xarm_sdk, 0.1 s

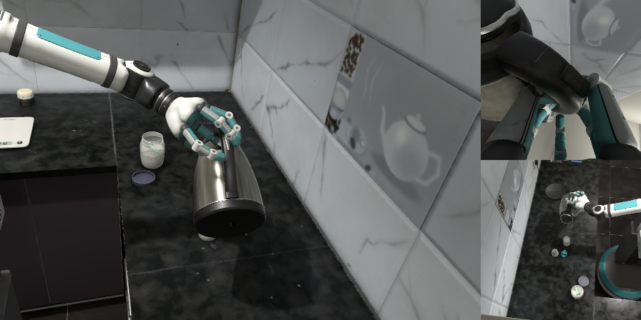R -83 -624 401, -62 -71 -33, -70 31 65, 37, tips 0 -8 139, 26 -14 145, 13 18 152, -30 39 148, -10 -4 146. Camera -779 -377 854, 78 -31 -55, -29 -95 12
arm.set_servo_cartesian([-83.5, -624.4, 401.3, 117.1, -43.4, -60.5])
arm.set_gripper_position(199)
arm.move_thumb(0.0, -7.8, 139.4)
arm.move_index(26.3, -13.8, 144.6)
arm.move_middle(13.1, 17.7, 152.0)
arm.move_ring(-30.4, 39.3, 147.6)
arm.move_little(-9.6, -3.6, 146.4)

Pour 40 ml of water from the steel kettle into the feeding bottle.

arm.set_servo_cartesian([-83.3, -623.7, 422.5, 116.7, -43.4, -60.2])
arm.set_gripper_position(120)
arm.move_thumb(0.0, 3.5, 129.7)
arm.move_index(25.6, -14.0, 144.5)
arm.move_middle(10.7, 14.4, 150.6)
arm.move_ring(-30.6, 39.3, 147.3)
arm.move_little(2.1, -0.1, 139.8)
